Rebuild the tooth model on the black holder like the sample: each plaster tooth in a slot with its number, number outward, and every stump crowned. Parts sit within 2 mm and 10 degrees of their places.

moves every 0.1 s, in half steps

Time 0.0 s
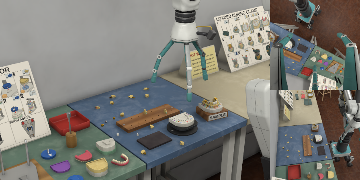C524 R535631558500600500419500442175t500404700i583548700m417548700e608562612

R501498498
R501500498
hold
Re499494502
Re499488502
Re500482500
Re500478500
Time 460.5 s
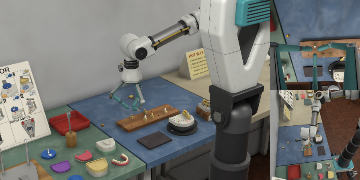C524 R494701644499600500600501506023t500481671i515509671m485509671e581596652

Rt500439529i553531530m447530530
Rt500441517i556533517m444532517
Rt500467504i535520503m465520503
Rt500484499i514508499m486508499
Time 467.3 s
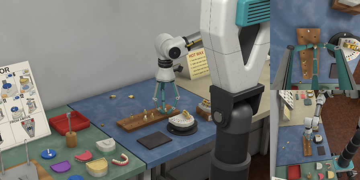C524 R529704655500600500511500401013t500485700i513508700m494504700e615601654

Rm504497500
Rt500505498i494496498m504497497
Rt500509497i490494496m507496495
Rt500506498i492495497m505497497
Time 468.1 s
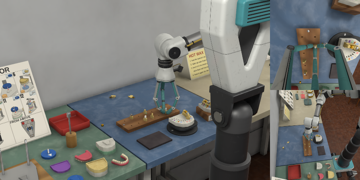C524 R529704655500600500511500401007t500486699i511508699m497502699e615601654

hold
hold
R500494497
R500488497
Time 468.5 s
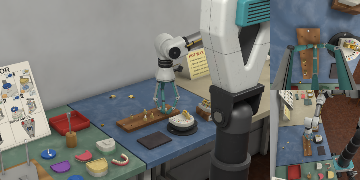C524 R529704655500600500511500401007t500486699i511508699m497502699e615601654

R500480497
R500472497
R503460492501498498500
R509448482
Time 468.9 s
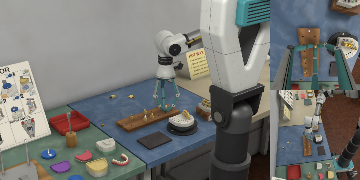C524 R529700655500600500512500401007t500486699i511508699m497502699e616599655

R524440458502494497500i493494497
R541436431502488497500e540468507
R558442406504484495500
R567450393504482495500
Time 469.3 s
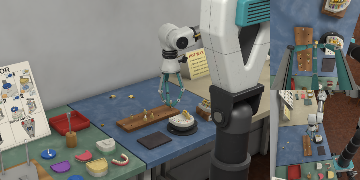C524 R534691646501600502517501401007t500486699i511508699m497502699e621595656

R569464387504482495500t500506499i492493497m505498498
R567480393504482495500t500507498i491493496m506498497
R552506414502486494500t500508498i490492496m507497497
R535526443t500505498i494494497m503499499
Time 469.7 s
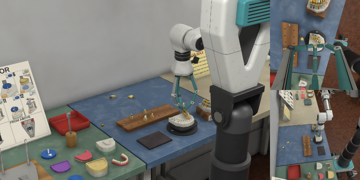C524 R545687629503600504527503404007t500487699i511507699m498502698e627595654

R516526469500496497500
R506516485i493494497
hold
hold
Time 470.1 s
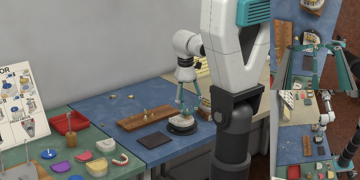C524 R547691626505600504528503404007t500487699i511508699m497502699e627597654

R500498497
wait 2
R500506500500500497500
R499514502499498494500
R499518502
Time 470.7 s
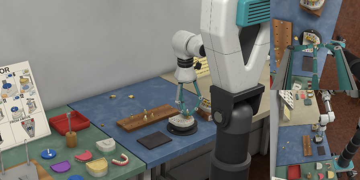C524 R547692626506600504529502404007t500487699i511508699m497502699e626598654

R500516500
R501510498
R503506500
hold
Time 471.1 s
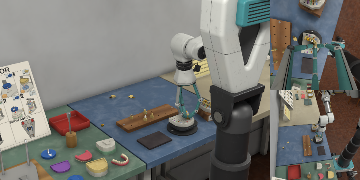C524 R548694626507600504529501404007t500487699i511508699m497502699e626599653

R502502501
R501502498
R500502497
R500502497
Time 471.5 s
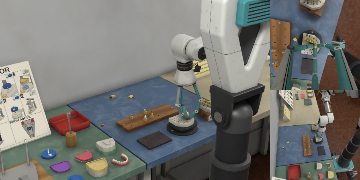C524 R548695626507600504529501404007t500487699i511508699m497502699e626599653

hold
hold
hold
hold
R500500497
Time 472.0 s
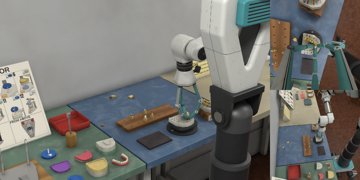C524 R548695626507600504529501404007t500487699i511508699m497502699e626599653

R500502497
R500504497
R500504497
R500504497
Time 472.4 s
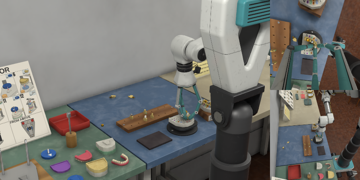C524 R548696626507600504529501404007t500487699i511508699m497502699e626599653

R500504497
R500504497
hold
hold
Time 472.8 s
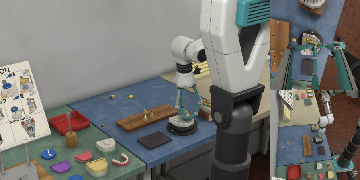C524 R548697626507600504529501404007t500487699i511508699m497502699e626600653

hold
Rt500503499i495495498m503499499
Rt500501500i498498500m501500500
Rt500499500i501500500m499500500
Rt500499500i501501500m499501500
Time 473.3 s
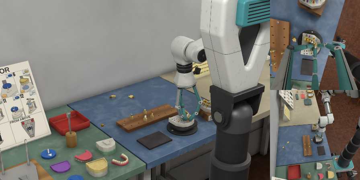C524 R548697626507600504529501404010t500485699i512509700m496503699e626600653

Rt500498500i501501500m498501500
Rt500498500i502501500m498501500
Rt500494500i505502500m493504500
Rt500496500m489506500
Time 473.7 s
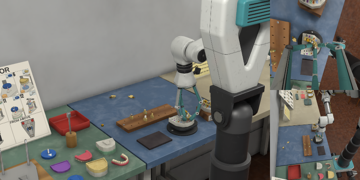C524 R548697626507600504529501404020t500481699i516510700m491506699e626600653

Ri502500500m490505501
hold
hold
Rm497502501
Rm497502501
Rm496502501
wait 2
R500490497m496502501
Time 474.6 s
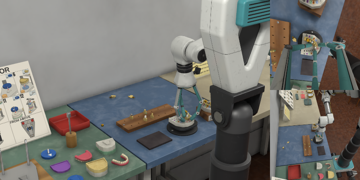C524 R548697626507600504529501404026t500480699i517510700m483510699e626600653

R500478497
R500464497m498501500
R496454499m502499500
R482456504502504501500
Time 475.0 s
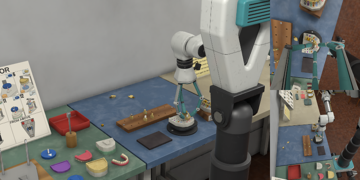C524 R548691627507600504529502404028t500480699i517510700m481511700e626598654

R460464510500506503500m502499500
R430484520499510502500e450490510
R398500529498512503500
R378512536498516506500
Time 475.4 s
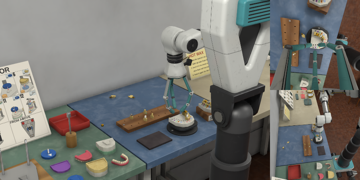C524 R536689631505600503524501403027t500480699i517510700m483510700e619596655

R370520538498516506500
R369526539497516508500
R375530537497516508500
R398536529498514506500
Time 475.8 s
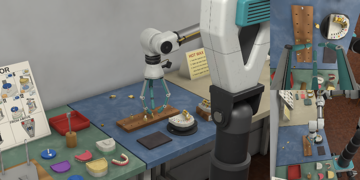C524 R514694637502600500515500401027t500480699i517510700m483510700e602600654

R428536519
R461526509500504503500
hold
R494502501500502503500
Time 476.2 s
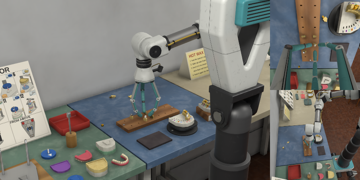C524 R508698640501600500512499401027t500480699i517510700m483510700e595603652

hold
hold
R500498497
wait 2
R501510496
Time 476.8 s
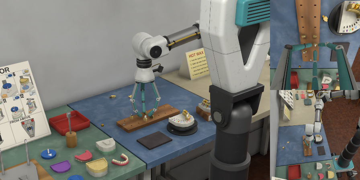C524 R507698640501600500511500401027t500480699i517510700m483510700e595603652

R501522496
R499528494
R498526496
R500520497
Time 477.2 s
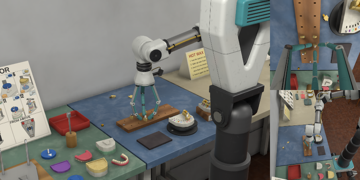C524 R507702639501600499511499401027t500480699i517510700m483510700e595605651

R501514498
R501508498
hold
hold
